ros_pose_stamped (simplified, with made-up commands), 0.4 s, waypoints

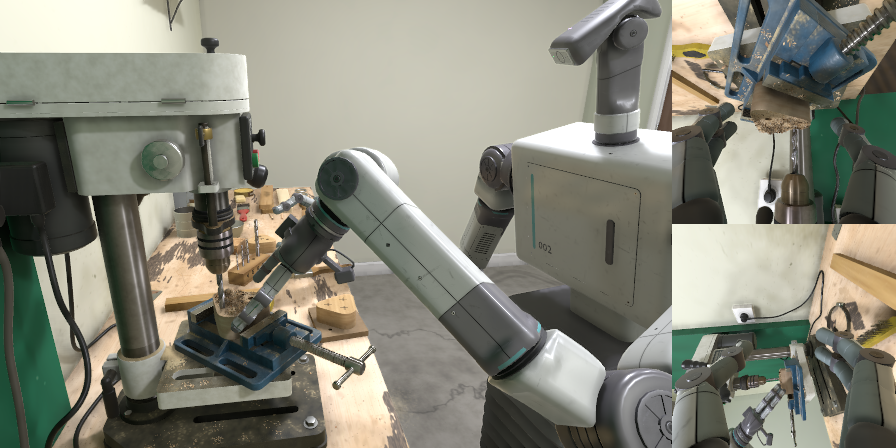R 607 -318 1029, 95 28 -10, -10 -3 -99, 70, tips 0 -44 146, 12 43 146, -12 43 147. L 708 7 1041, 60 -26 -75, 40 92 0, 107, tips 0 62 146, 12 -62 147, -12 -62 147. Camera 760 565 1338, -28 -90 -32, -95 30 -1
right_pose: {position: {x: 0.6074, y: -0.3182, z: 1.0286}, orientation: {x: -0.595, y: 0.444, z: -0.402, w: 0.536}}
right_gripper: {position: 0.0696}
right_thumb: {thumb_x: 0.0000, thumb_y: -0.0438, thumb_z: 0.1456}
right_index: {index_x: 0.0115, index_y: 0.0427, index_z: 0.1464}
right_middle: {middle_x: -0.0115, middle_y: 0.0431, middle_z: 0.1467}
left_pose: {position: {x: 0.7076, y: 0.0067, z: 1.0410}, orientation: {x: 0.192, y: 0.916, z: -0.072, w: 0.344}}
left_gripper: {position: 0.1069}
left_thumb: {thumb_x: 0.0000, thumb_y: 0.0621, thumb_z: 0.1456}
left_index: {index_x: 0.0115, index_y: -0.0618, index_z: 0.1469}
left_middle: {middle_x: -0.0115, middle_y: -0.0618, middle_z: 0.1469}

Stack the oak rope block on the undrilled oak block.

right_pose: {position: {x: 0.6079, y: -0.3182, z: 1.0277}, orientation: {x: -0.595, y: 0.444, z: -0.401, w: 0.536}}
right_gripper: {position: 0.0697}
right_thumb: {thumb_x: 0.0000, thumb_y: -0.0438, thumb_z: 0.1460}
right_index: {index_x: 0.0115, index_y: 0.0430, index_z: 0.1469}
right_middle: {middle_x: -0.0115, middle_y: 0.0420, middle_z: 0.1466}
left_pose: {position: {x: 0.7280, y: -0.0018, z: 1.0230}, orientation: {x: 0.184, y: 0.918, z: -0.068, w: 0.344}}
left_gripper: {position: 0.0784}
left_thumb: {thumb_x: 0.0000, thumb_y: 0.0499, thumb_z: 0.1455}
left_index: {index_x: 0.0115, index_y: -0.0436, index_z: 0.1469}
left_middle: {middle_x: -0.0115, middle_y: -0.0436, middle_z: 0.1469}
